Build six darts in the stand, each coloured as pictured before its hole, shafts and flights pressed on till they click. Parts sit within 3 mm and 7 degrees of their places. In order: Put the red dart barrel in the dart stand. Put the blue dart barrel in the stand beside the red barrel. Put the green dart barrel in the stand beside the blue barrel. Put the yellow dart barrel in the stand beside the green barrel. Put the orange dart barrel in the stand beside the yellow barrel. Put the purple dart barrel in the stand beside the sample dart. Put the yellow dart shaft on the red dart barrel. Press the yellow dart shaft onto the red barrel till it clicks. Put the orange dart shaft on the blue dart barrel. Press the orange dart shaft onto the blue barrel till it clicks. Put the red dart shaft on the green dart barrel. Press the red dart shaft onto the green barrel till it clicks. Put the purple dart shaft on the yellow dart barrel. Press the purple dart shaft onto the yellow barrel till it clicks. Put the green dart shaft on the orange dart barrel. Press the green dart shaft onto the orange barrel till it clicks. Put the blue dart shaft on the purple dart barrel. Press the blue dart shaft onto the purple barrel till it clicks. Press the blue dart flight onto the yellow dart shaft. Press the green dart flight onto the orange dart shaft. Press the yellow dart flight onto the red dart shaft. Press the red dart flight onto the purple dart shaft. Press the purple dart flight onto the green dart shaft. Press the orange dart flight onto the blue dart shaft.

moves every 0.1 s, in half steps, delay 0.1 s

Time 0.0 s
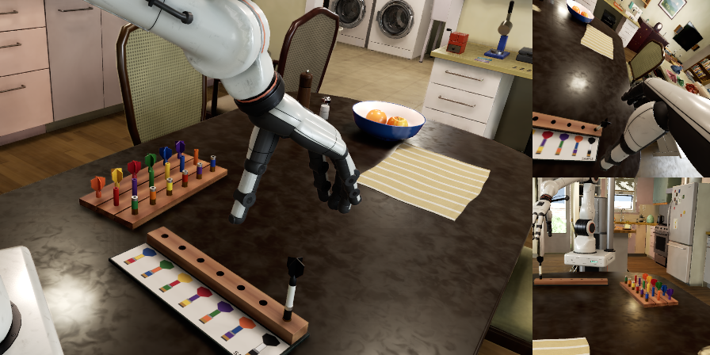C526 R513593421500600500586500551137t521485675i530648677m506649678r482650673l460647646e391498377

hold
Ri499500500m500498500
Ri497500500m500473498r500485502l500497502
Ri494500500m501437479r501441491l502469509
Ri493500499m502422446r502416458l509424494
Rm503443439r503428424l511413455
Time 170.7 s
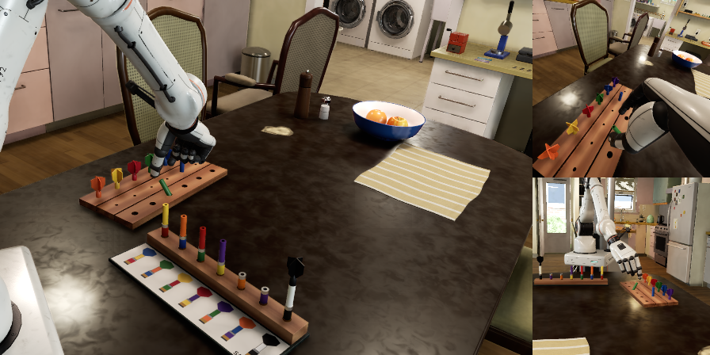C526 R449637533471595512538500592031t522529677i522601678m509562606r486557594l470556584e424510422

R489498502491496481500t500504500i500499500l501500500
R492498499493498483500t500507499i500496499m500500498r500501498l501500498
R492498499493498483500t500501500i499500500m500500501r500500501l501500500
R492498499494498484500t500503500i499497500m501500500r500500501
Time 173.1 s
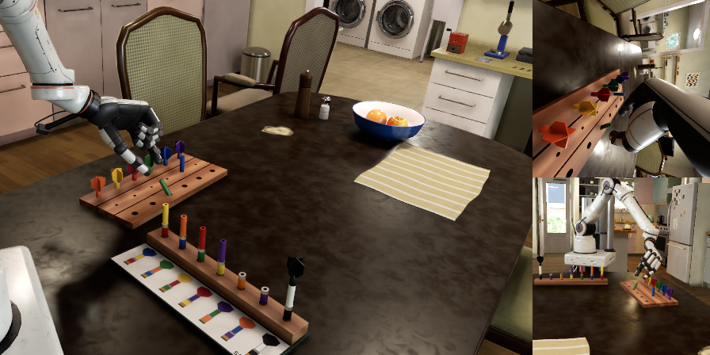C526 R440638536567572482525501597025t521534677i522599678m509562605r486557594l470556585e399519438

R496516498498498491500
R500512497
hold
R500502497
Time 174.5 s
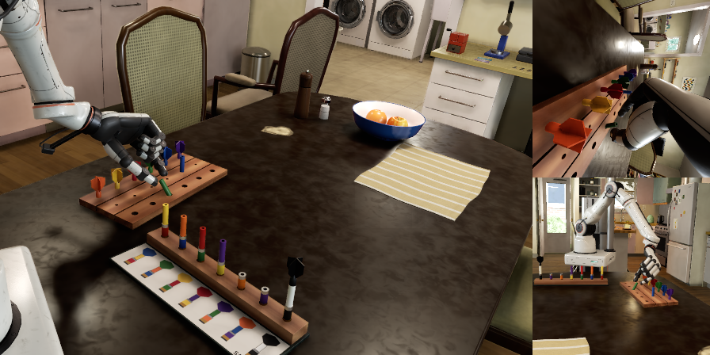C526 R444646535572566480524503597017t522540677i522595678m509562605r486557594l470556585e399523443

R513510494t500504500i500495500
R506502498t500504500i500495500
Rt500504500i500495500
Rt499505500i500495500
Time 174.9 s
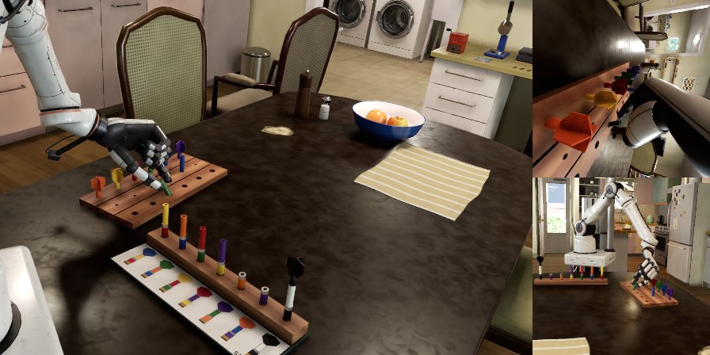C526 R447648534572566480524503597009t522545677i522589678m509562605r486557594l470556585e400524444

Rt499505500i500494500
Rt500505500i501494500
R500498497t500505500i500494500
Rt500505500i501494500
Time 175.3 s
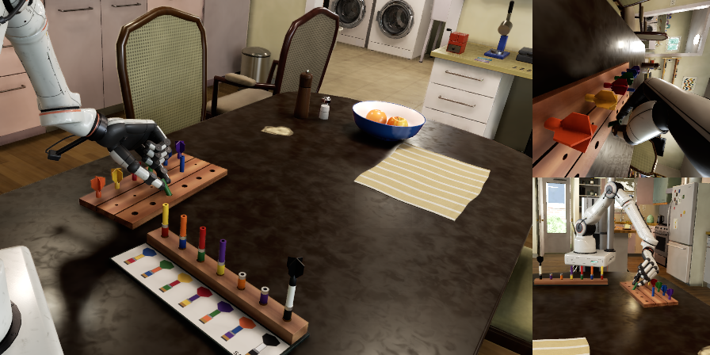C526 R447648534572566480524503597000t521551677i523582679m509562605r486557594l470556585e400524444

Rt500502499i500497499
Rt501506498i501494498m500500497r500500498l500500498
Rt501508497i501492497m500500495r500500496l501500496
Ri501493497r500500496
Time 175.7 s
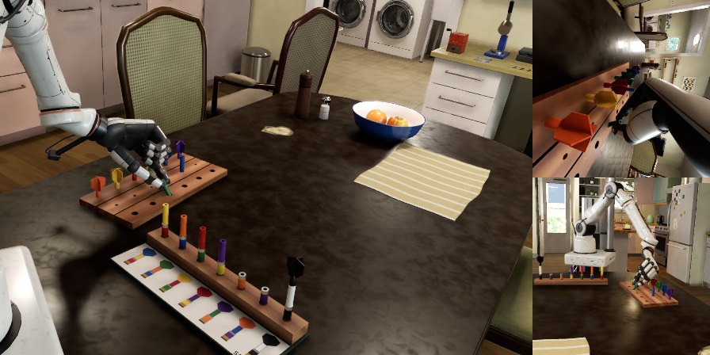C526 R447648534572566480524503597000t521552677i523580679m509562604r486557593l470556584e400524444

Rt501509498i501492498m500500495r500500496l501501496
Rm500500496r500500496l501501496
R499496498t501508498i501492498m500500496r500500496
R496492498m500500496r500501496l500501497
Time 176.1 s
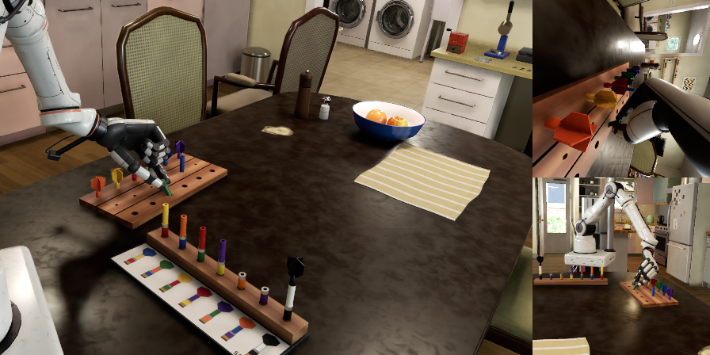C526 R447648534572566480524503597000t521552677i523580679m509562597r486557586l470557578e400524444

R492486499m500500496r500501496l500501497
R490482501m500500496r500501496l500501497
R489482502m500500496r499501496l500501497
R490482501m500501496
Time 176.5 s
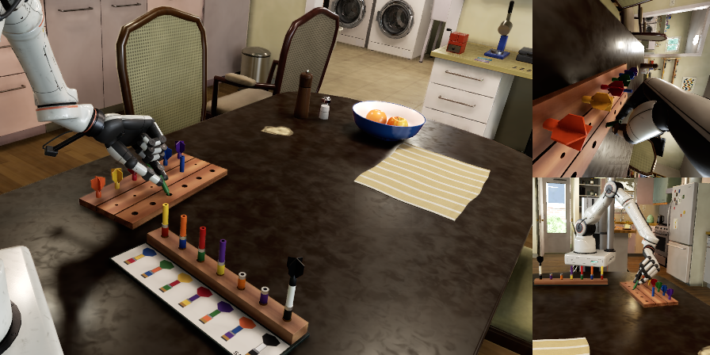C526 R445646535572566480524503597000t521552677i523580679m509563593r486558582l470558575e400523443

R492482499
R493486501m500501498r500502499l500501499
R496492501
R499496498
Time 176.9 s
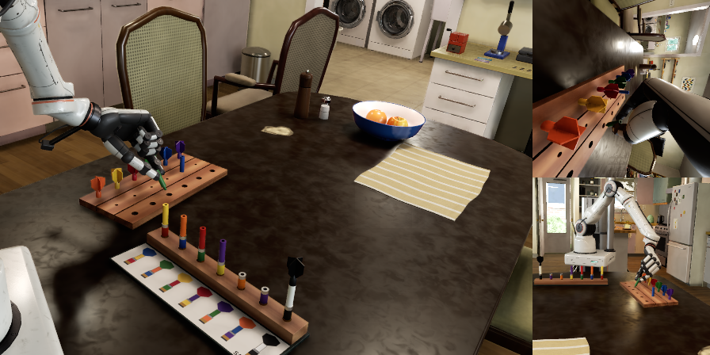C526 R443643535572566480524503597000t521552677i523580679m509564590r486559580l469559573e399522442

Rr499502499
hold
R502496499
R506488495501502502500
R516478488500504503500
R534470475501508507500
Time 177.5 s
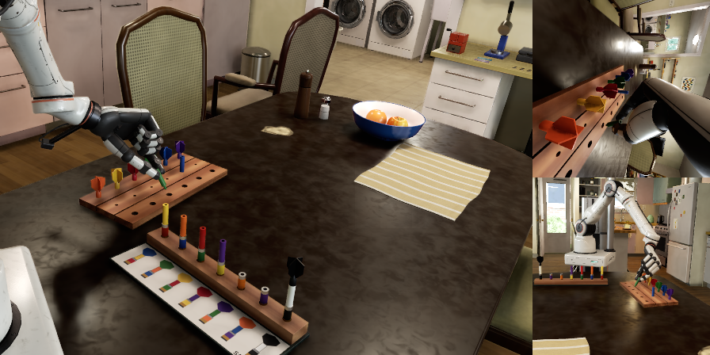C526 R443642535572567480525503597000t521552677i523580679m509564590r485561579l469560572e399521441

R555470463502512509500
R570470449505516512500
R579476439506520513500
R580478433506522513500
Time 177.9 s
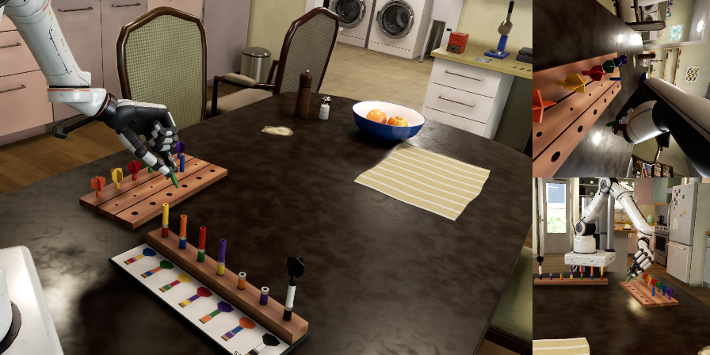C526 R454636527565572475533503594000t521552677i523580679m509564590r485561579l469560572e404515434

R578480429506522513500
R574480427506520513500
R570480422506522513500
R568478419508522512500
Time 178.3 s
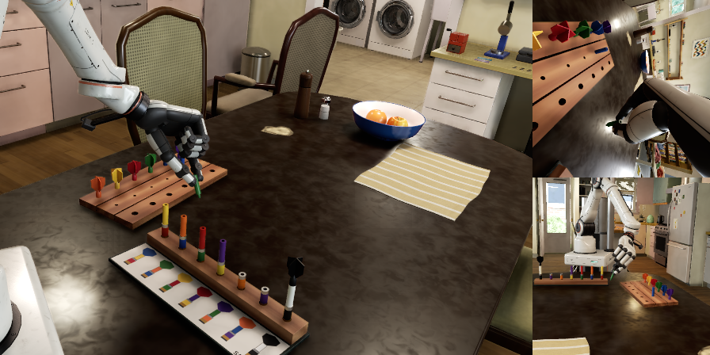C526 R470632512553579470547502588000t521552677i523580679m509564590r485561579l469560572e412509423

R564480418508522512500
R560480413509522511500
R554480410509522511500
R549480407509522511500
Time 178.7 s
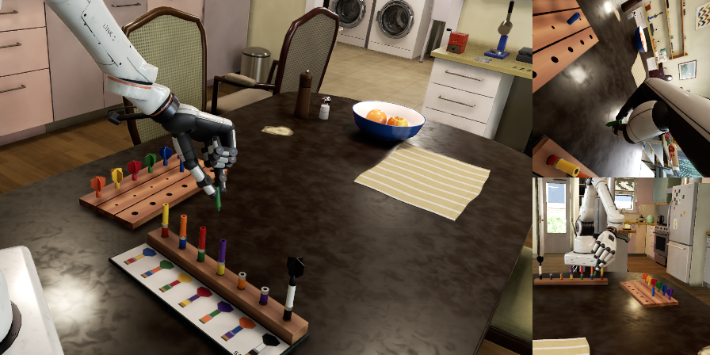C526 R484629494539586468561502579000t521552677i523580679m509564590r485561579l469560572e415503411

R546480404509522511500
R542480402511522509500
R538480400511522509500
R535482397509522508500
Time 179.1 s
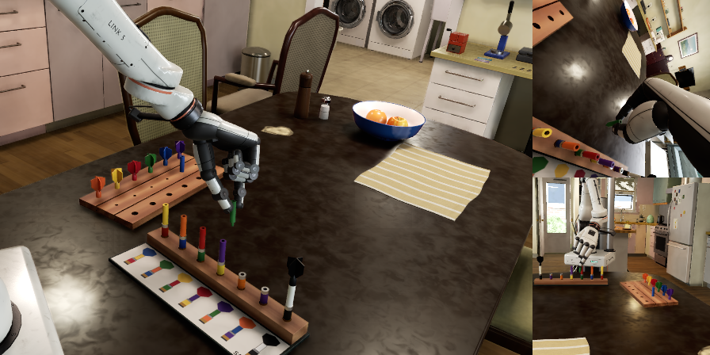C526 R493625474527592470573501569000t521552677i523580679m509564590r485561579l469560572e414499396

R529486400511520506500
R522492409510518505500
R517498419507516505500
R511510443504512505500
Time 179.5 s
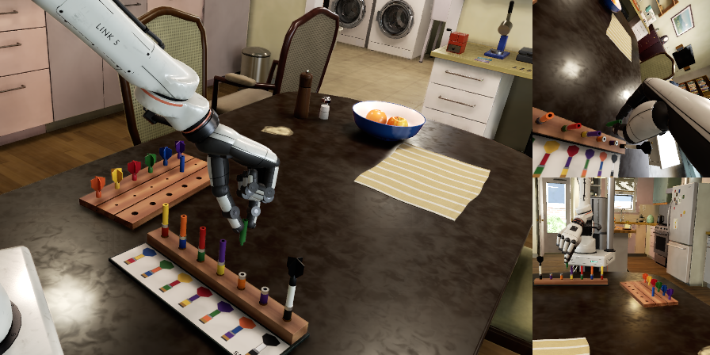C526 R499622452517596476582500557000t521552677i523580679m509564590r485561579l469560572e408497384

R507518462503508503500
R503518482
R500510494
R500504500
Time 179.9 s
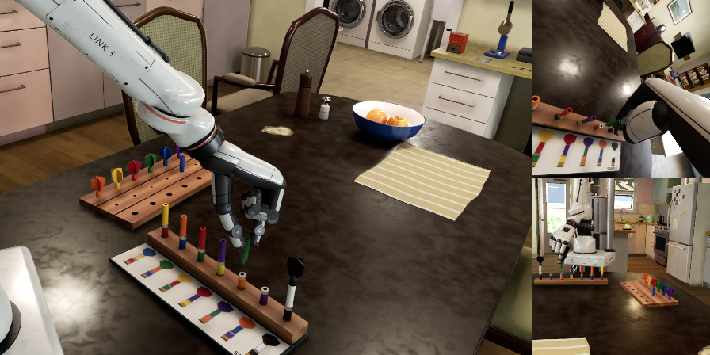C526 R500626443513597478586500552000t521552677i523580679m509564590r485561579l469560572e406497382

hold
hold
hold
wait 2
R497502497500500497500
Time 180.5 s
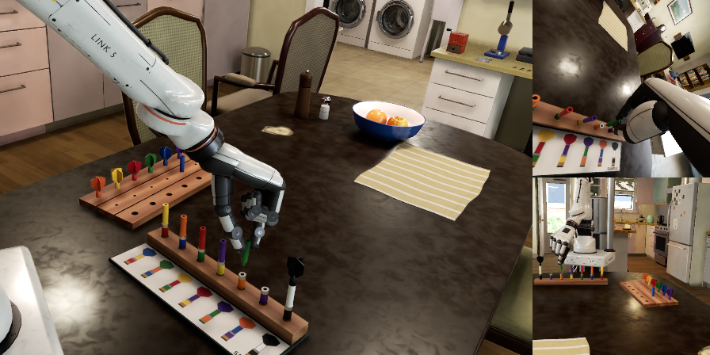C526 R500626444513597478586500552000t521552677i523580679m509564590r485561579l469560572e407497383

R496506495500500494500
R495510497499498493500
R494510500501498492500
R496510501502498493500
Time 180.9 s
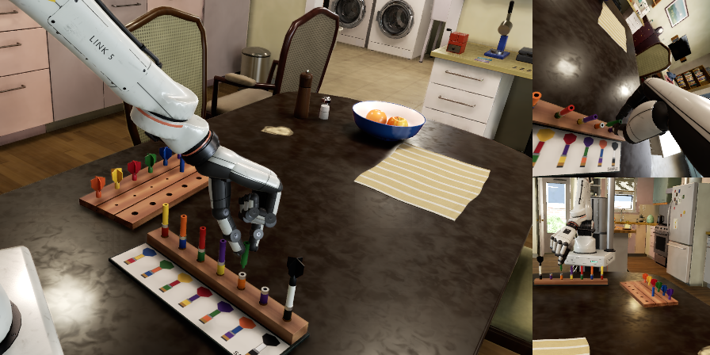C526 R500628443516596477585498552000t521552677i523580679m509564590r485561579l469560572e407497383

R496510501
R499510498
R500508497
R502506499
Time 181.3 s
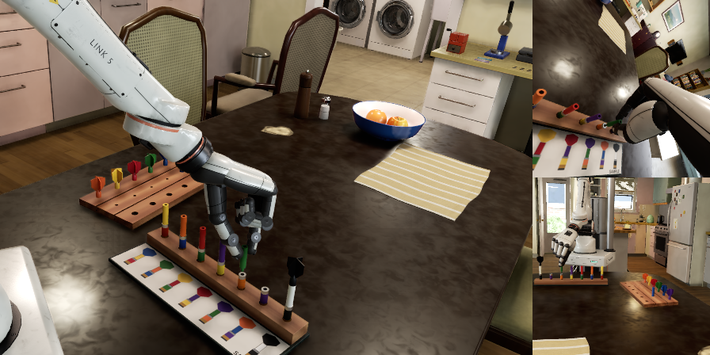C526 R499630444520596478585495553000t521552677i523580679m509564590r485561579l469560572e408497384

R502506499
R502508499
R499508498
R499508498
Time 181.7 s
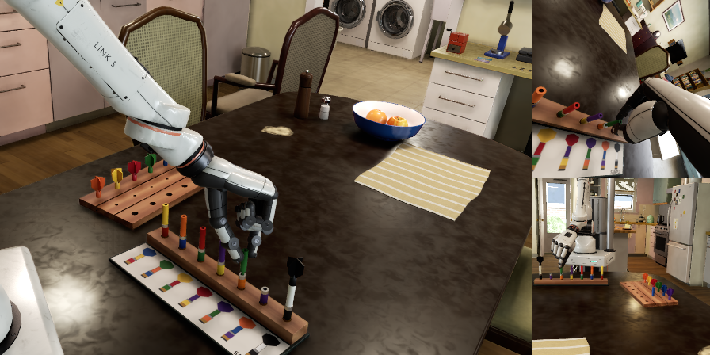C526 R500632443519596478585495553000t521552677i523580679m509564590r485561579l469560572e409498385

R499508498
hold
R500502500
hold
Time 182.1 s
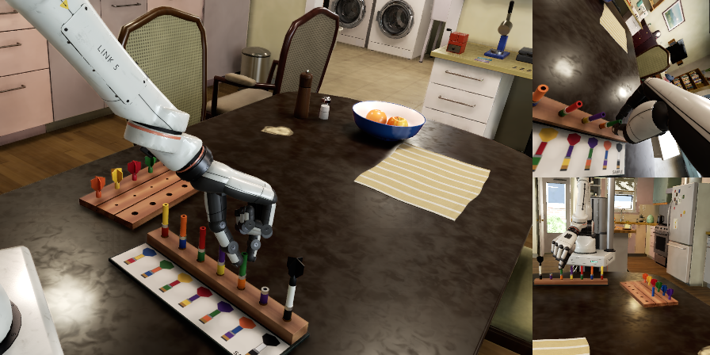C526 R499633443519596478585495553000t521552677i523580679m509564590r485561579l469560572e410498386

hold
hold
R500500497
Rt500504499i501495499
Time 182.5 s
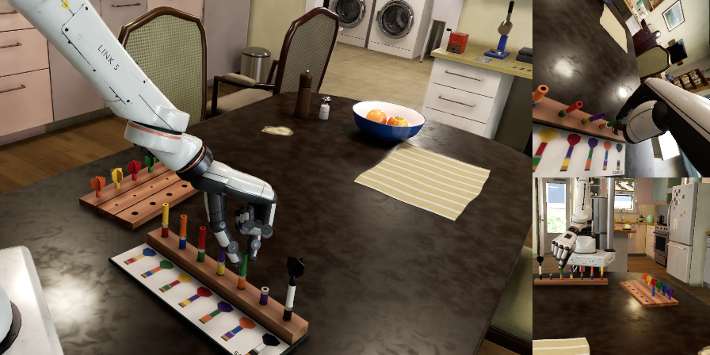C526 R499633444519596478585495553000t521552677i523580679m509564590r485561579l469560572e410498386

R499498498t500501500i500499500
Rt500499500i500501500
Rt500498500i500502500
R502496499t500498500
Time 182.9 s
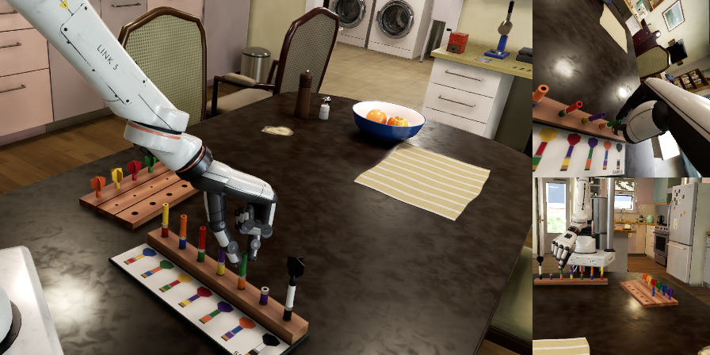C526 R499633443519596478585495553000t521551677i523581679m509564589r485561579l469560572e410498386

R502490499t500497500i499503500
R503480500t501493499i499508499m500500503r500499502l500499502
R505470503502500499500t501489499i499513499m500501506r500499505l501497507
R514466509503498495500t500486500i499516500m500499507r500498505l501498505
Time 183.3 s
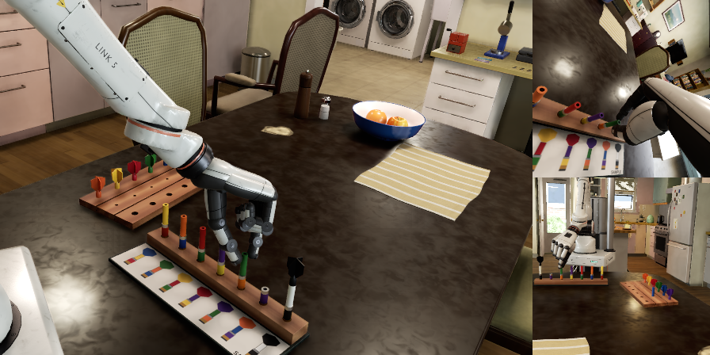C526 R500630444520596478585495553008t521546677i522586678m509564591r485560581l468559574e408497384

R524472516503496492500t500490500i499511500m500498511r500497509l501498507
R527482519503498492500r500499505l501499506
R522496516505498493500m500498505r500501505
R514502509m499500503r500500503
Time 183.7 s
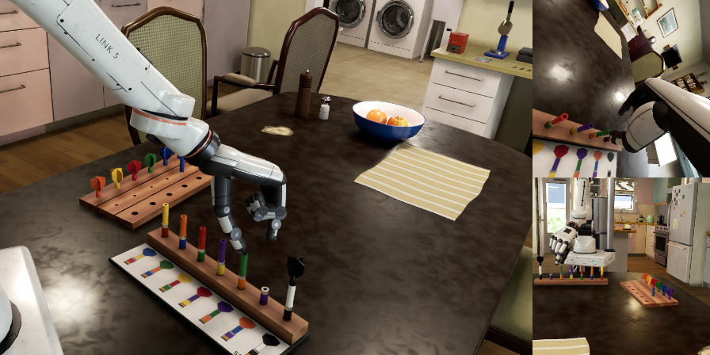C526 R504626447524595481583490554025t521534676i521599678m509562602r486558589l469556581e408497384

R504504502m499500503r500499504l501500502
R499508498r500499502
R493518498r500499502
R490522498
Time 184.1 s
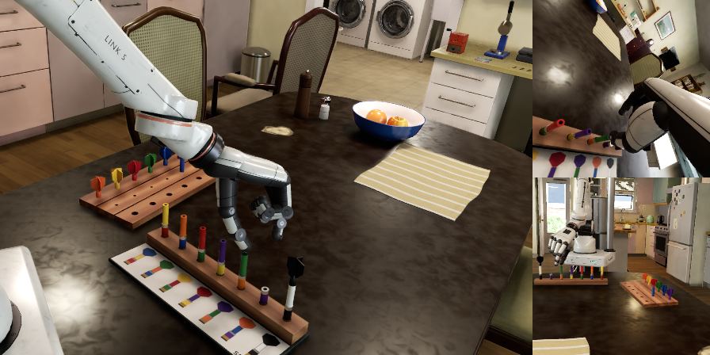C526 R506627448526595482583488555026t521534676i521600678m509561605r486558593l470556585e410498386

R488528495498500501500
R489528494t505497502
Rt509493503
R500516494t512490504
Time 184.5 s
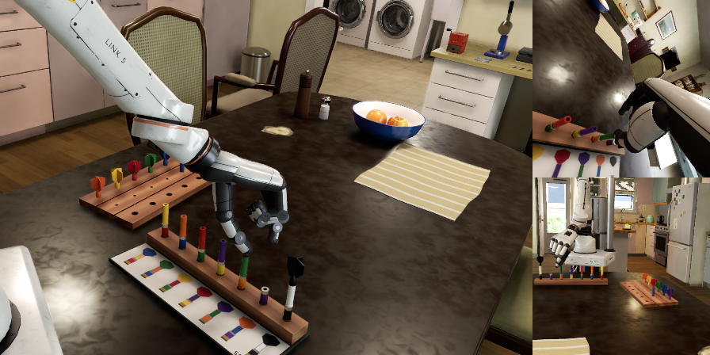C526 R504629448526595481583489555018t513542674i521600678m509561605r486557594l470556585e411498387

R506506495t514487504
R510496496504500499500t516486504
R511486498505500496500t516487503
R507484499t512489502
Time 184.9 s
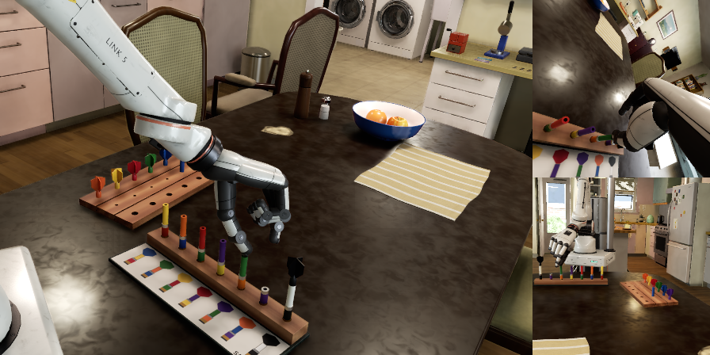C526 R506628448525595481583489555023t519536676i521600678m509561605r486557594l470556585e411498386

R504490499
Rt502498500
Rt499501499
R499498498502500499500t497502499
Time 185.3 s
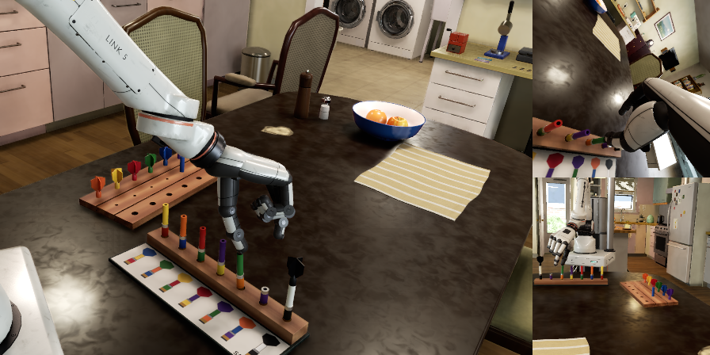C526 R507626448526595482583487555033t530527678i521600678m509561605r486557594l470556585e410498386

Rt495503499
R500498500t494505499
Rt495505499
Rt496504500
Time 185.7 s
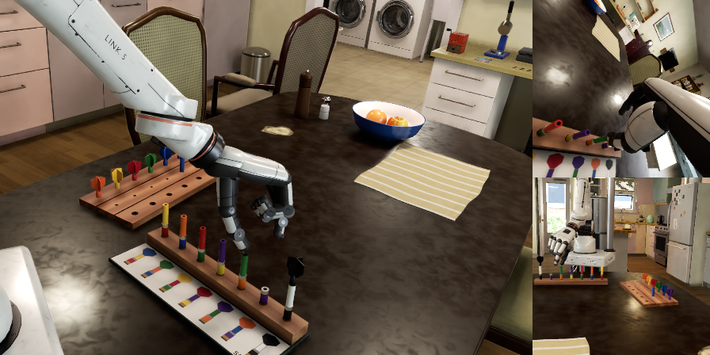C526 R507626448527595483583486555030t525530677i521600678m509561605r486557594l470556585e410498385

Rt498502500
R500500500
hold
hold
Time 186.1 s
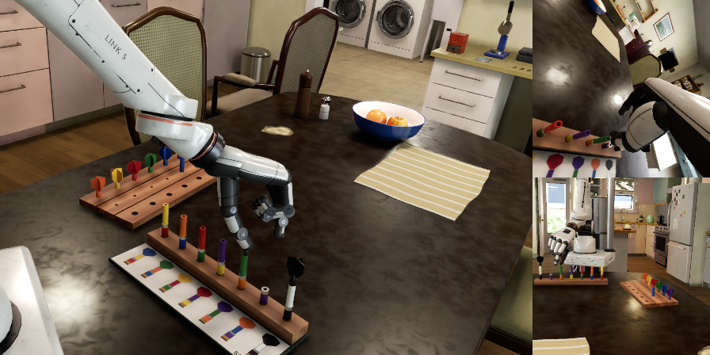C526 R507626449527595483583486555026t521534677i521600678m509561605r486557594l470556585e410498386

hold
R495486504
R492476512500496500500
R483476536500490500500
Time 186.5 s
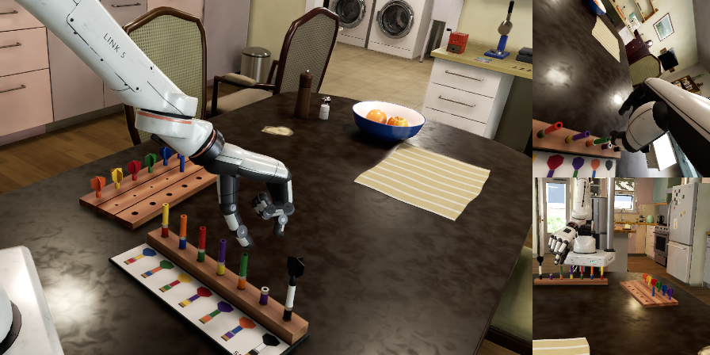C526 R507624450527595483582486555026t521534677i521600678m509561605r486557594l470556585e409498385

R472484559500486503500
R462494581498480504500
R457502594498476504500
R455506598498476504500
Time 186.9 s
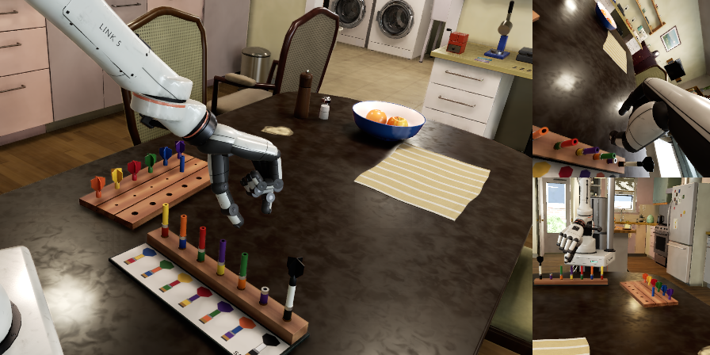C526 R499622467528595486573489567026t521534677i521600678m509561605r486557594l470556585e410498387

R455506595500476503500
R455508595501474504500
R457508596501474504500
R457506596501476504500
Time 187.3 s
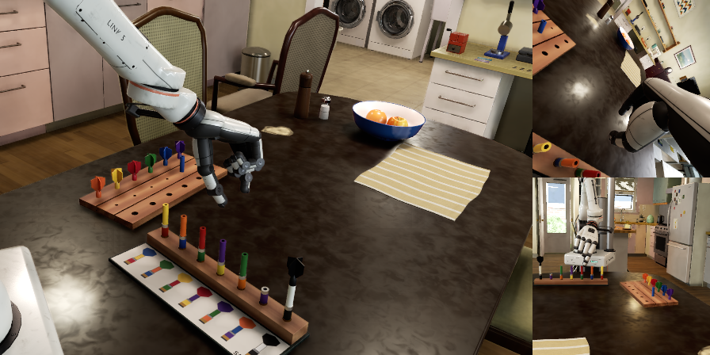C526 R490624486528595489562491578026t521534677i521600678m509561605r486557594l470556585e413499394

R457506596500476503500
R457506594500476503500
R457504594500474503500
R457504594501474504500
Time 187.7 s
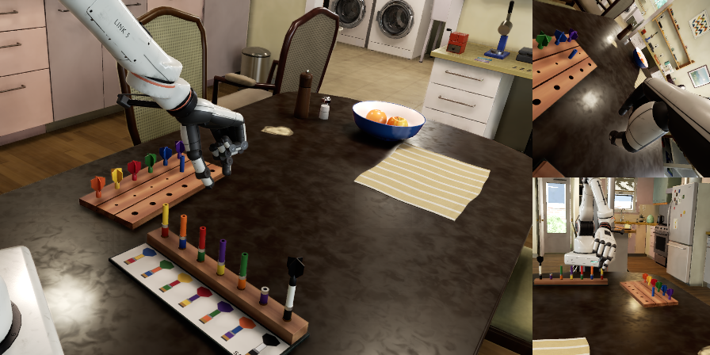C526 R481626507528596491547494588026t521534677i521600678m509561605r486557594l470556585e416502405

R457504596501474504500
R458506595500476503500
R458504595500476503500
R458504595500476503500
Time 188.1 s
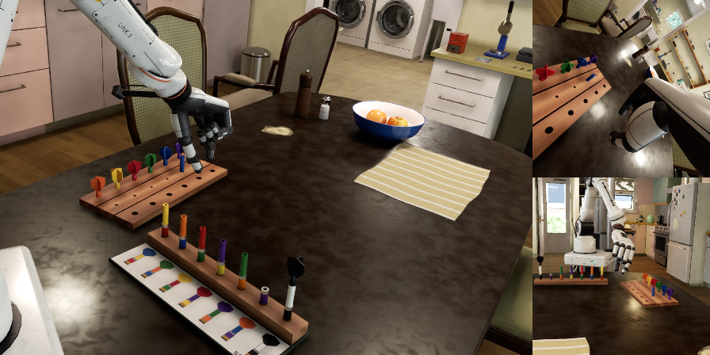C526 R471628529527596494530497595026t521534677i521600678m509561605r486557594l470556585e418507417

R458504595500474503500
R458508595500474503500
R460508594501476502500
R463512583501478502500
